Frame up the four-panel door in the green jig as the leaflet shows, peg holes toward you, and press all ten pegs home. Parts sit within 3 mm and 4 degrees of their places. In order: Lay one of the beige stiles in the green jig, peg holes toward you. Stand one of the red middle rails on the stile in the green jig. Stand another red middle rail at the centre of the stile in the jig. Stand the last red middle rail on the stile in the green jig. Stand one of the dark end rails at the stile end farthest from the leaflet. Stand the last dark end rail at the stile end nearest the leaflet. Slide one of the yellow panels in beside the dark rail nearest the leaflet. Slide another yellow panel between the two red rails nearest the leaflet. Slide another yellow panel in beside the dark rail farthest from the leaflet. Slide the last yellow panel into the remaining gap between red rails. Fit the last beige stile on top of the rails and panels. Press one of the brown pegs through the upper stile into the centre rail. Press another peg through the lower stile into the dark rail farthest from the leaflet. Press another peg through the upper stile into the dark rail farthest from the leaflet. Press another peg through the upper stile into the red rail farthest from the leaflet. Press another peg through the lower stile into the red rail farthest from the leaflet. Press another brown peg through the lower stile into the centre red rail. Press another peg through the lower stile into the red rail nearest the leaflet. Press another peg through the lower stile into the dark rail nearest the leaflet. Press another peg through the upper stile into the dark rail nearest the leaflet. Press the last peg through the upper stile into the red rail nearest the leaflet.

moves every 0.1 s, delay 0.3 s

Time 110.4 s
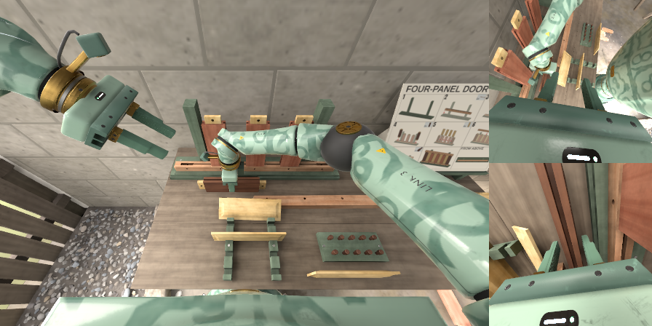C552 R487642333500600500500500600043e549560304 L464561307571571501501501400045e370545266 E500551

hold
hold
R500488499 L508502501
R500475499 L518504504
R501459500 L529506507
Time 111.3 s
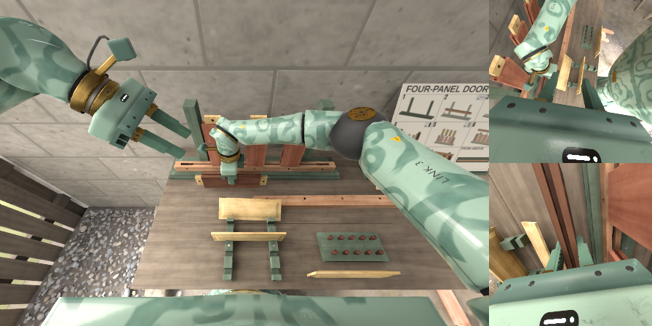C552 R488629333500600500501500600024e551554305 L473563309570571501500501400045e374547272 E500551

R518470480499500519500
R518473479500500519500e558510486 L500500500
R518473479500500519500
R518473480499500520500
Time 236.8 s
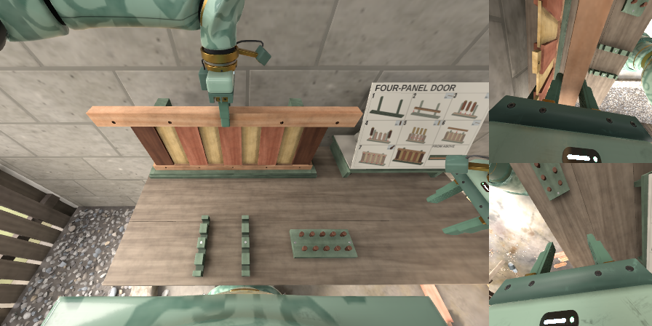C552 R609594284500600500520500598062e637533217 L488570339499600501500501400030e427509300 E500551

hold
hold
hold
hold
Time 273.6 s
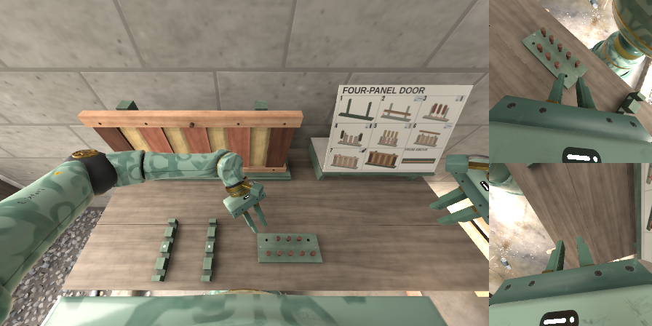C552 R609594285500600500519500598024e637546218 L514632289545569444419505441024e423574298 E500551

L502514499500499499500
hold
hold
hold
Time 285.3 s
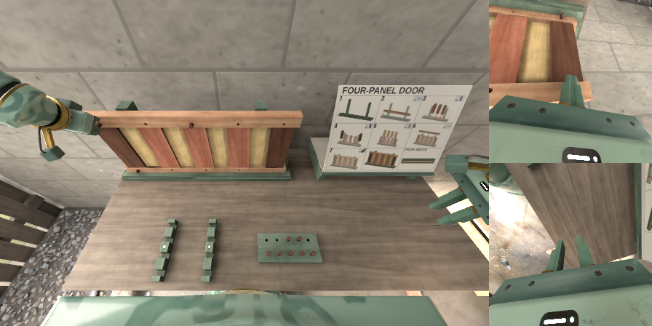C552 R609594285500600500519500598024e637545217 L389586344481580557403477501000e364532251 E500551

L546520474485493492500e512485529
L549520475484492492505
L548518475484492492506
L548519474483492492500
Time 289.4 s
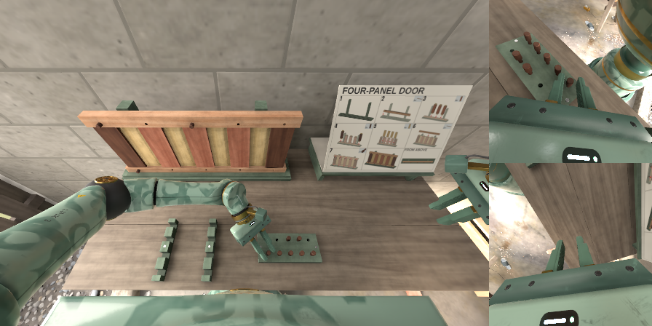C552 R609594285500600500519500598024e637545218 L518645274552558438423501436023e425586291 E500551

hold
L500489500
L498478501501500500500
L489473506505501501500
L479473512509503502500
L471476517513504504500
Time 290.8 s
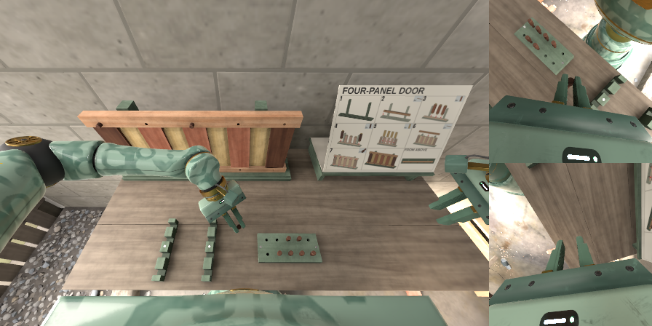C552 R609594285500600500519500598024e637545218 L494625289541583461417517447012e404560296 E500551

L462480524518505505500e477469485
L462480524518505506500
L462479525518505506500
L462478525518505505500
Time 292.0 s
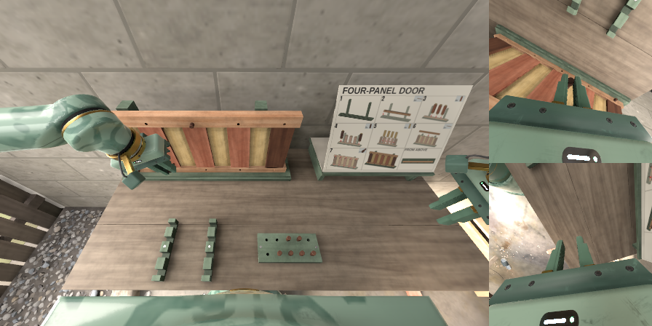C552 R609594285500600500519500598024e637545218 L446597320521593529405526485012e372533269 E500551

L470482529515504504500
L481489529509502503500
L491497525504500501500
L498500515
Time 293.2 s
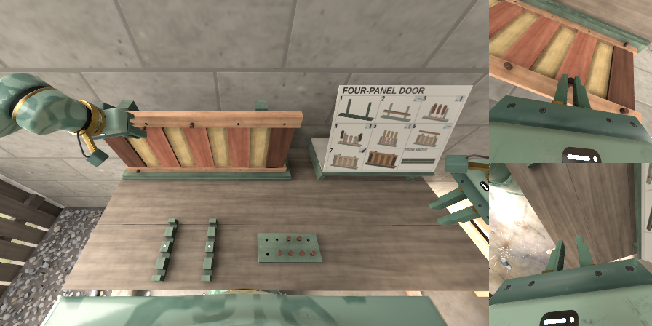C552 R609594285500600500519500598024e637545218 L425585341517580557402519501012e366534257 E500551

L499499506
L499499506
L500500505
L500499506
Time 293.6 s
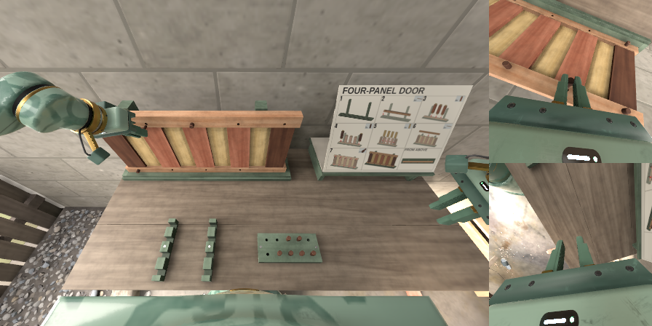C552 R609594285500600500519500598024e637545218 L425585343517580557402519501012e367534259 E500551

L500499506
L500500508
L500500506
L500500505e503494506
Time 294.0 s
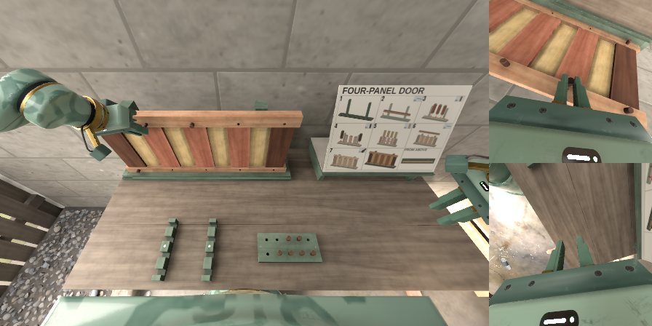C551 R609594285500600501519499598024e637545218 L425585345517580557402519501012e368534261 E500551

L500500507e503494505
L500500508e502498504
L500500506
hold
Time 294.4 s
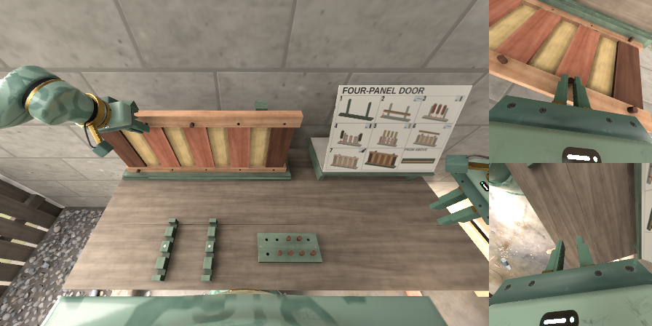C551 R609594285500600501519499598024e637545218 L425585347517580557402519501012e368533262 E500551

hold
hold
L500500501500500500500
hold
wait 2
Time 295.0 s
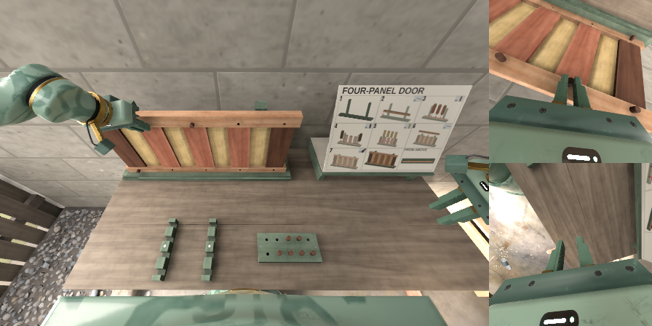C551 R609594285500600501519499598024e637545218 L425585348517580557402519501012e369532263 E500551

L500500500
hold
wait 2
L500500500500500500510
L500500500500500500508
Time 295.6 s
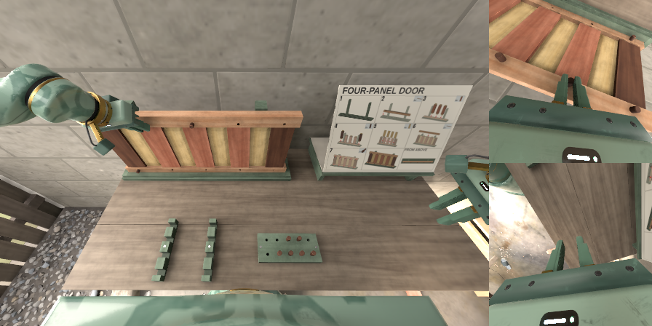C552 R609594285500600500519500598024e637545218 L425585348516581557402519501012e369532263 E500551

hold
hold
hold
L500500496
L500501491
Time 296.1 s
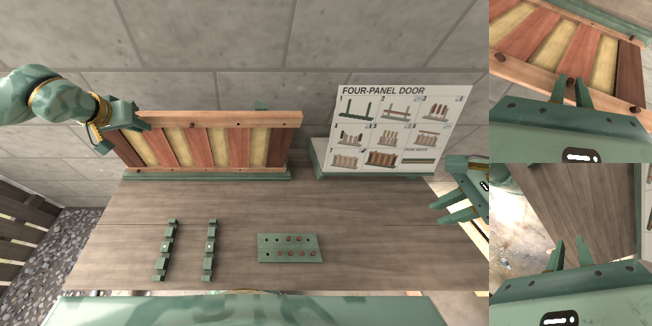C552 R609594285500600500519500598024e637545218 L425585348516581557402519501020e369532263 E500551

L500501487
L500500486
L500500491
hold
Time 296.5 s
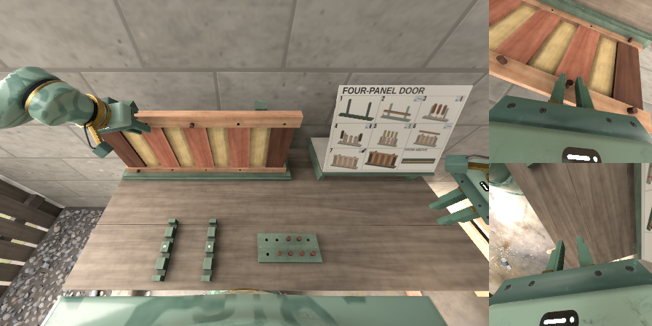C552 R609594285500600500519500598024e637545218 L425585346517581557402519501020e368533261 E500551

hold
L500500500500500500481
hold
hold
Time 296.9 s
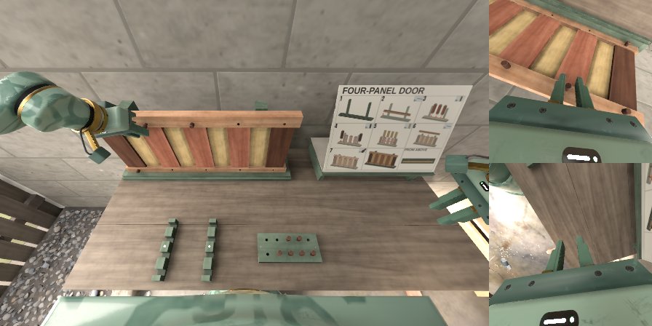C552 R609594285500600500519500598024e637545218 L425585343516580557402519501020e367533259 E500551

hold
hold
L500500503
L500500507
L500499509
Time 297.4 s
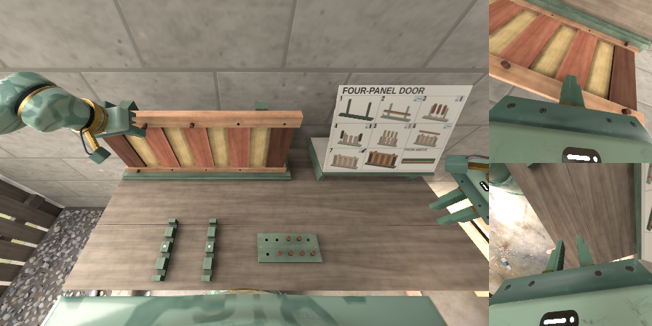C552 R609594285500600500519500598024e637545218 L425586343516580557402519501000e367533259 E500551

L500499510
L500499513
L499499515
L499499513
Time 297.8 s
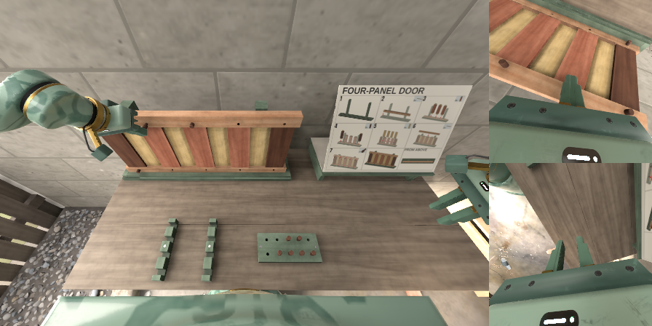C551 R609594285500600501519499598024e637546218 L425586345517581556402520501000e368533262 E500551

hold
hold
hold
hold
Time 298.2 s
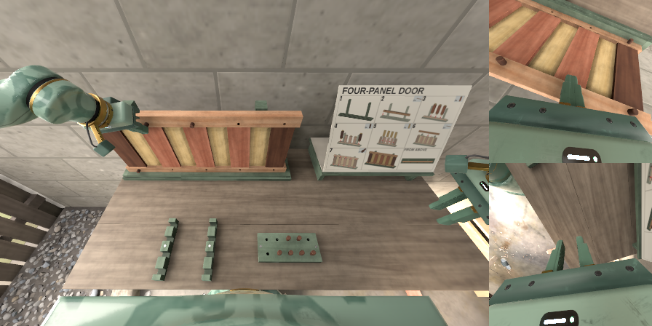C551 R609594285500600501519499598024e637546218 L425586347517581556402520501000e369533263 E500551

L499499507
L499498498
L499498487
L500499474499496499500
L500499468496492497510
L500501474493488495507
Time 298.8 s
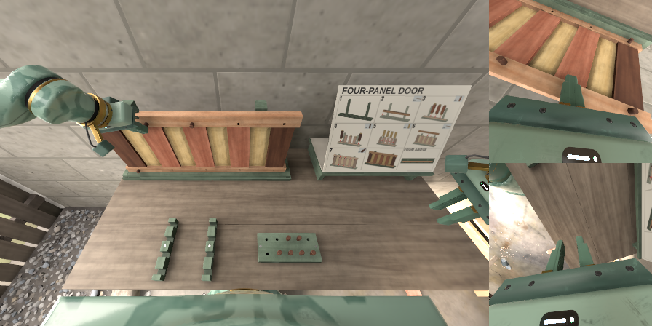C551 R609594285500600501519499598024e637545218 L425585347517581556402519501000e368533262 E500551

L500504483491485494509
L500505487490484494500
L500505487490485494506
L500504486491485494500
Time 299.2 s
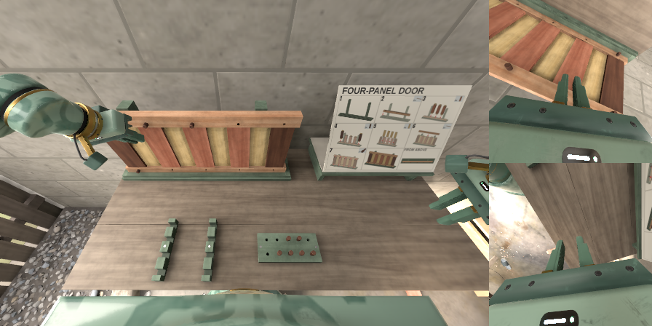C551 R609594285500600501519499598024e637545218 L425585335514584553404524486004e366534256 E500551

L500504487491485494509
L500504487491485494500
L500504487491485494503
L501504487491485494500
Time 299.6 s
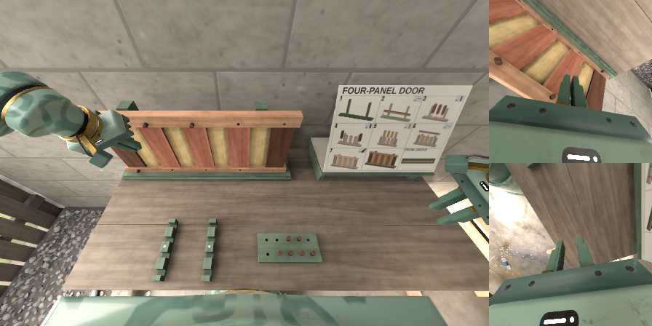C552 R609594285500600500519500598024e637545218 L425587330511589545411529465009e366534256 E500551

L501504487490485494503e500496502
L501504487490485494500
L501503487491485494503
L501503486491485494500
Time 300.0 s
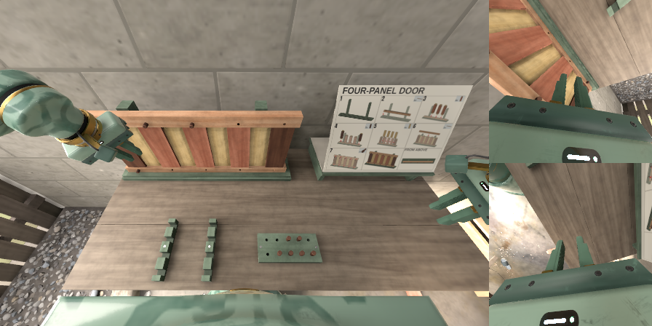C552 R609594285500600500519500598024e637545218 L425589324510593535424530442016e366534257 E500551

L501503487491485493500
L501504487491485493500
L502504487491485494500
L502503487491485494500
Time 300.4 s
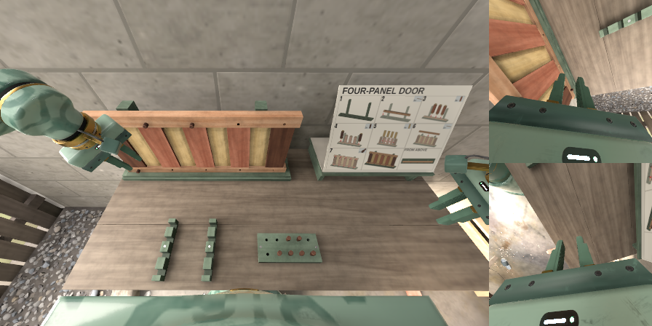C552 R609594285500600500519500598024e637545218 L426591319512596524442527423022e366534256 E500551

L502503486490485494500
L502503486490485494500
L502503487491485494500
L502503487491485494500
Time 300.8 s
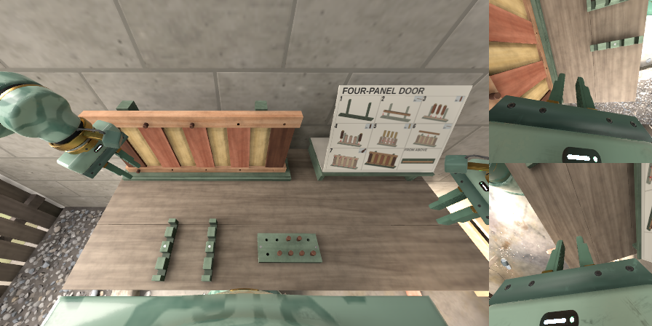C552 R609594285500600500519500598024e637545218 L426593313517597515464520409022e365535255 E500551

L502503488492486494500
L502502490493489495500
L501501493495492497500
L501500496497496498500
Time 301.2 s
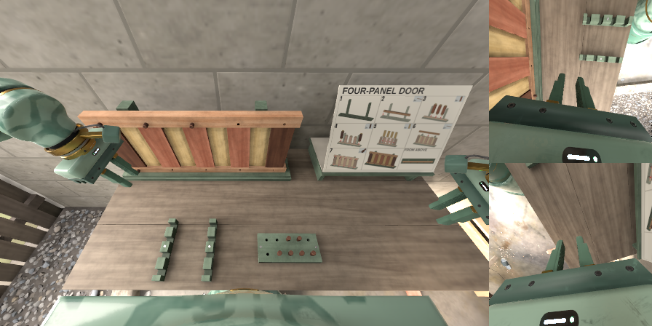C552 R609594285500600500519500598024e637545218 L427594308524597506487509401022e364536252 E500551

hold
L500500500500500500500
hold
hold
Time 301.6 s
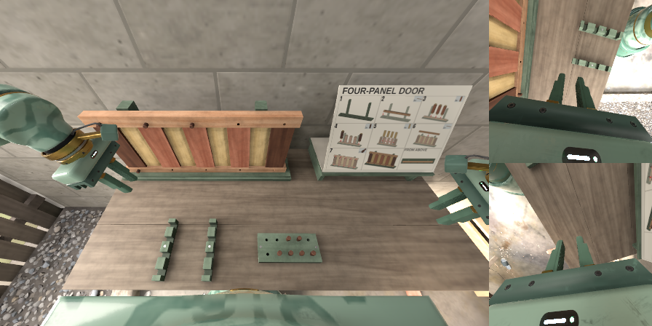C552 R609594285500600500519500598024e637545218 L428595305529596501500501400022e364537250 E500551

B497496500
B491490500
B485483499
B480476499
B476471499
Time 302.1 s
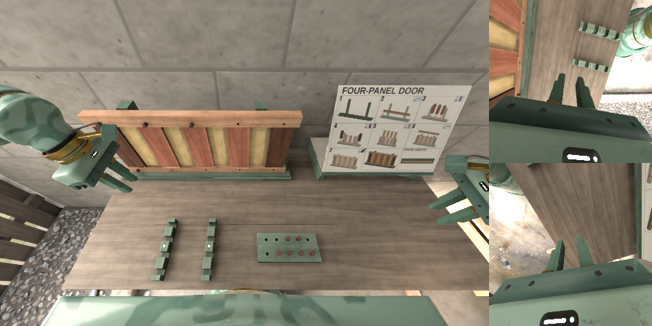C552 R609594285500600500519500598024e638545218 L428595305529596501500501400022e364537250 E500551

B473468499
L500499499 B472467499
B472468500
B474470500
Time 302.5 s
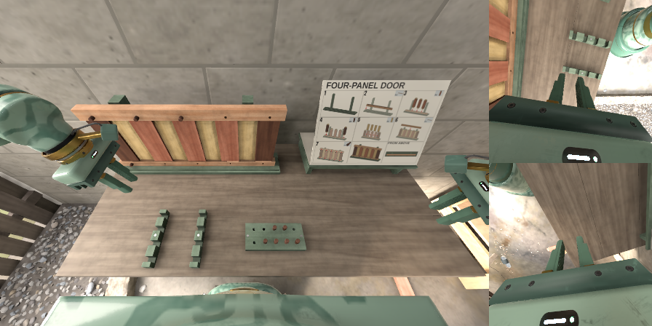C552 R609594285500600500519500598024e636545219 L428595305529596501500501400022e362537252 E500551

B477473499
B482478499
B488485500
B494493500
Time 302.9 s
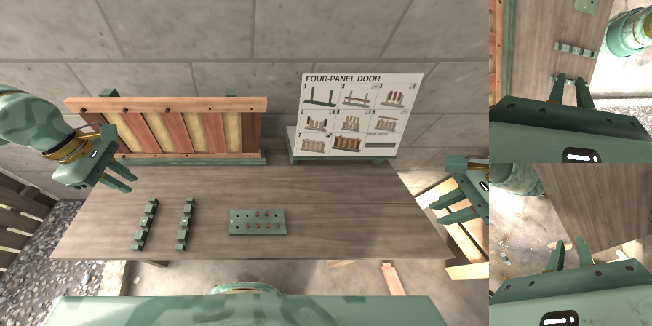C551 R609594285500600501519499598024e636546219 L428595305528596501500502400022e362537252 E500551

hold
hold
hold
hold
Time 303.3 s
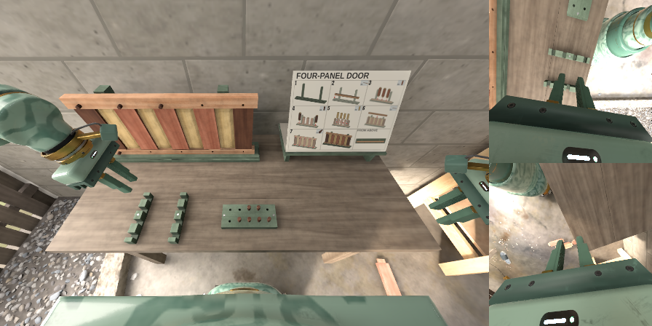C551 R609595285500600501519499598024e637546218 L428595305528596501500502400022e363537251 E500551

L508504499499503498500
L517509499498506496500
L527514499497509493500
L535517498496511491500
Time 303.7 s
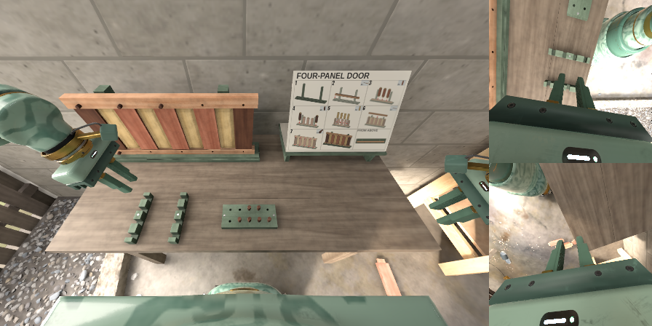C551 R609594285500600500519499598024e637545218 L428595305529596501500501400022e364537250 E500551

L539519497495513490500
L540520496495514489500
L540520497496514489500
L539520497496514489500
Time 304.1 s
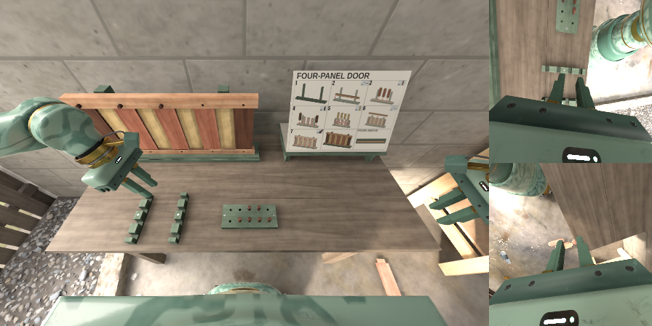C552 R609594285500600500519500598024e637545218 L441602304538592491485497401022e367538259 E500551

L539520497495514489500e522514532
L539520497495513489500
L540520497496513490500
L540520496496514490500
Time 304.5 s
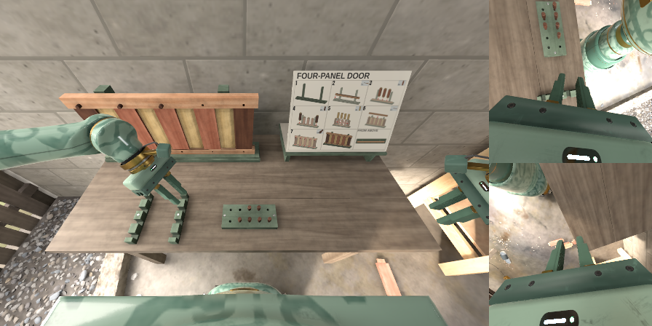C552 R609594285500600500519500598024e637545218 L457610303548584476464494407022e374544273 E500551

L539520496496514489500
L538519497495513489500
L538519497495514489500
L537520497496513490500
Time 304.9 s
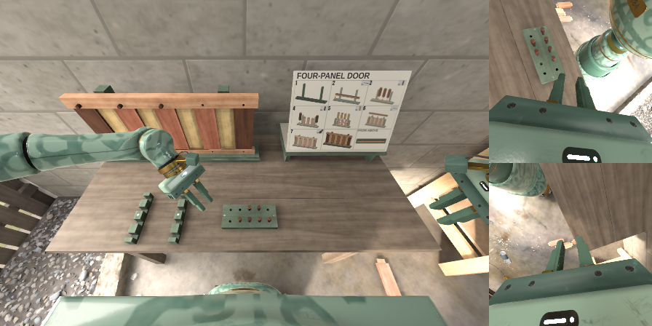C552 R609594285500600500519500598024e637545218 L474619301553575460445494417022e386552286 E500551

L534525497496512491500
L528528497497510492500
L517527498499506495500
L507524499500502498500
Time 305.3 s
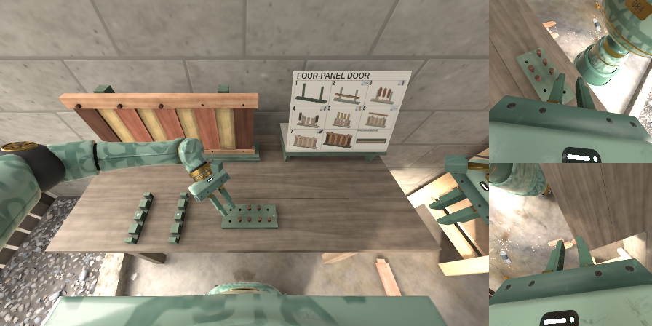C552 R609594285500600500519500598024e637545218 L492630300553562442427498432022e407566296 E500551

L501514500
hold
hold
L499500500
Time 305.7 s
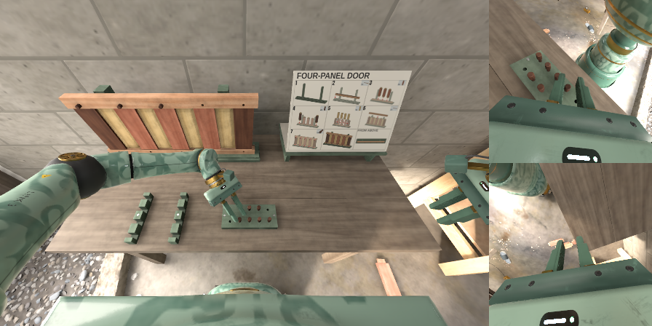C552 R609594285500600500519500598024e637545218 L496639299552559438423500436022e415573296 E500551

hold
hold
L500505500
L499510501
L499513500
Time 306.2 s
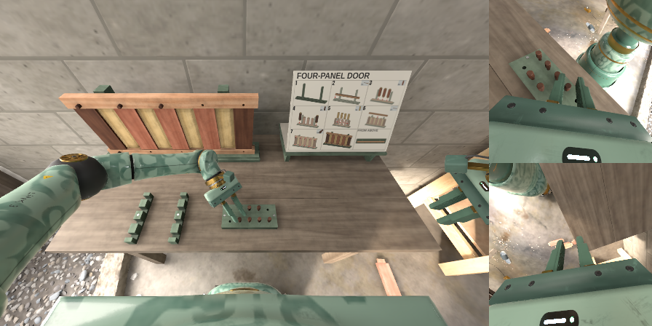C552 R609594285500600500519500598024e637545218 L496640300552559438423500436022e415573296 E500551

L500513500
L500508499
hold
hold
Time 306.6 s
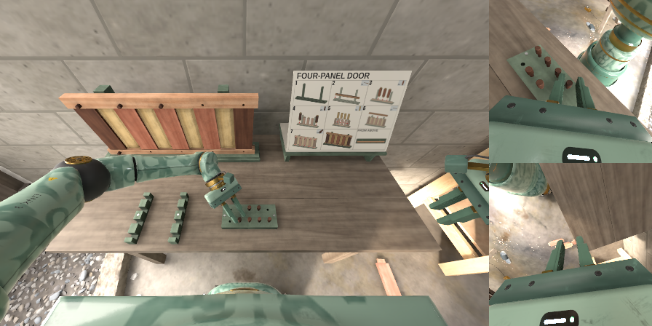C552 R609594285500600500519500598024e637545218 L496643300552559438423500436022e417575296 E500551

L500500500500500500478
hold
hold
hold
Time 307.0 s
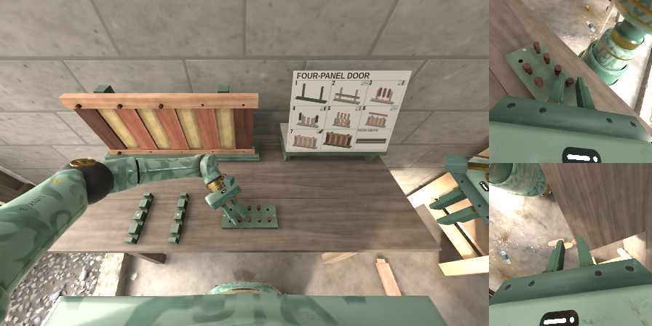C552 R609594285500600500519500598024e637545218 L496645300552559438423500436022e418576295 E500551

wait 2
L500489500
L498480501501500500500
L489479508504502502500
L478485516508504504500
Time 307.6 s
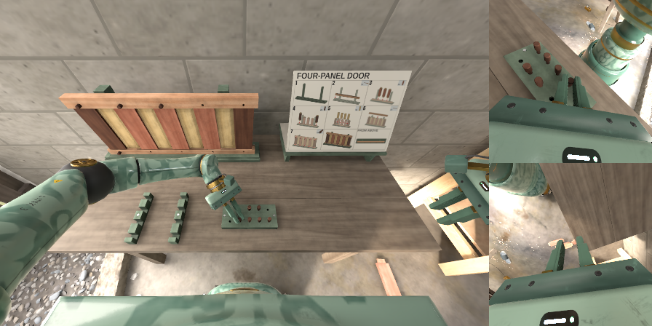C552 R609594285500600500519500598024e637545218 L496645300552559438423500436011e417576296 E500551

L470494523512506506500
L464501527514508508500
L462504529515508508500
L461505531516508508500
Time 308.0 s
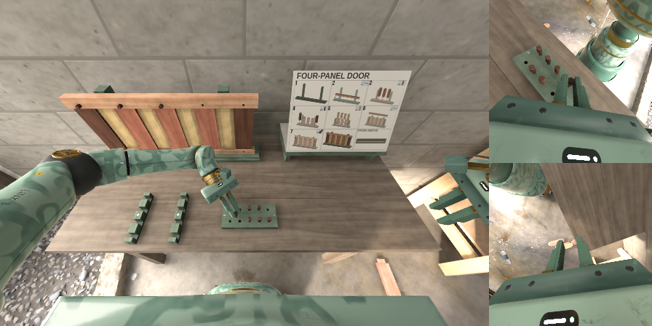C552 R609594285500600500519500598024e637545218 L490637305548566442421503439012e412567297 E500551

L461505530516508508500e494479504
L461505530516508509500e493480502
L461504529515508508500
L461504528515508508500
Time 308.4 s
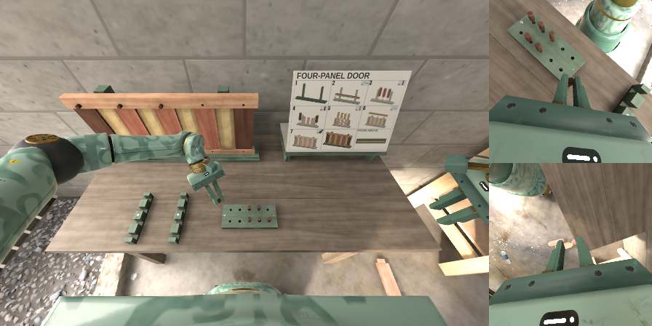C552 R609594285500600500519500598024e637545218 L473639317533582454414506449012e408559299 E500551

L461503527516507508500
L462503525516507508500
L462503524516508508500
L463503523515508508500
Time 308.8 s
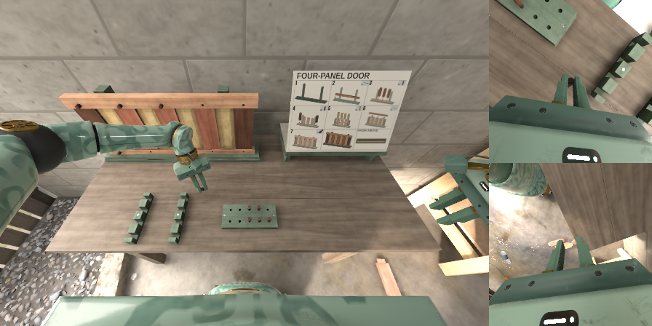C552 R609594285500600500519500598024e637545218 L459641328520593468409506460012e406555299 E500551

L462502521516507508500
L462502520516507508500
L462501518516508508500
L462502516515508508500
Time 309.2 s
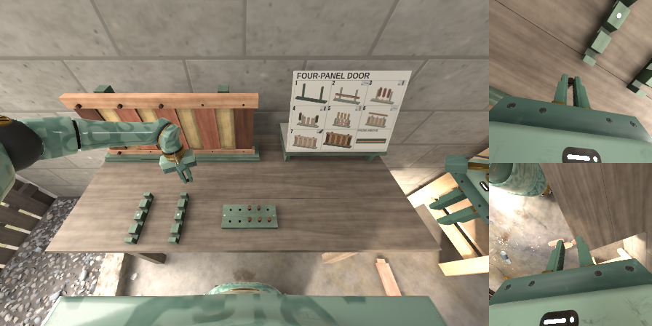C552 R609594285500600500519500598024e637545218 L442642339507599489404503471012e400550296 E500551

L463501515516507508500
L463501514516507508500
L464500513515508508500
L464500513515508508500
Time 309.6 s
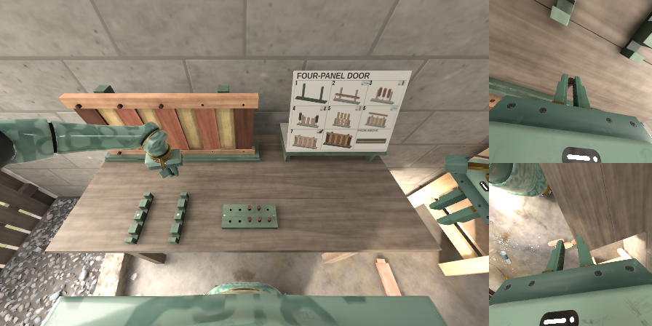C552 R609594285500600500519500598024e637545218 L426643347495599511401497483012e393548292 E500551

L464500512516507508500
L464500513516507507500
L466500516515507507500
L468501520514507507500
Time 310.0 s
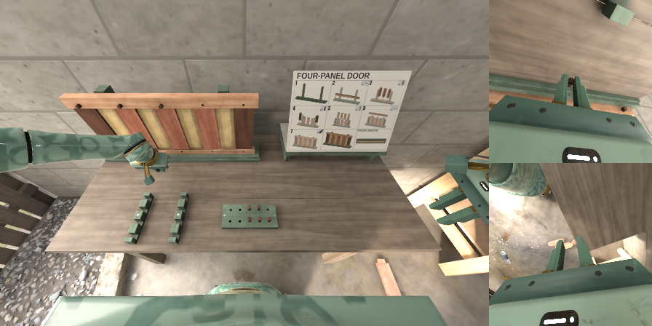C552 R609594285500600500519500598024e637545218 L411643353486593534401488493012e386548286 E500551

L479502523509504504500
L491502523504501502500
L498501514
L500500505
